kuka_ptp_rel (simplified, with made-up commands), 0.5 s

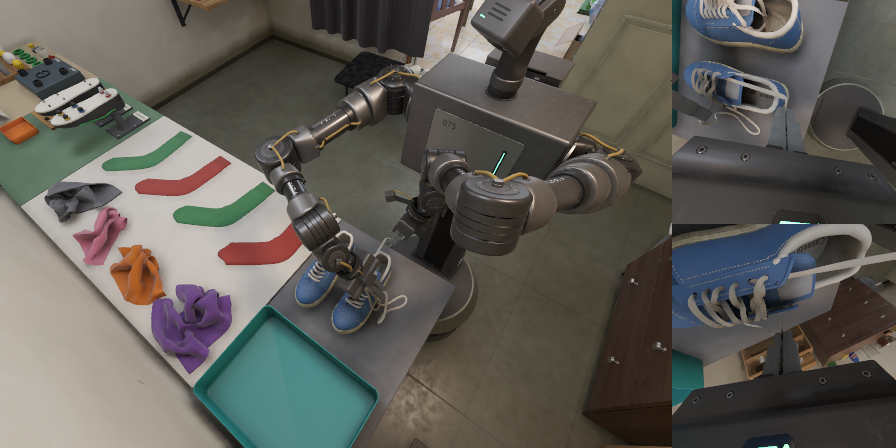R joints 81 21 -86 96 -65 18 75, 461 -4 118, -30 53 -80, -95 -11 28, 2. L joints 110 -16 -105 134 -69 -19 151, 318 -53 139, 27 -23 -93, -96 -9 -26, 0. Torso joints 719. Base. Camera 767 147 920, -41 -39 -83, -65 76 -4

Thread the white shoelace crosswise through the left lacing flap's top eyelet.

R: PTP_REL {A1 -2.97, A2 4.02, A3 0.86, A4 2.07, A5 4.49, A6 0.22, A7 -8.33}
R: GRIP(0.0)
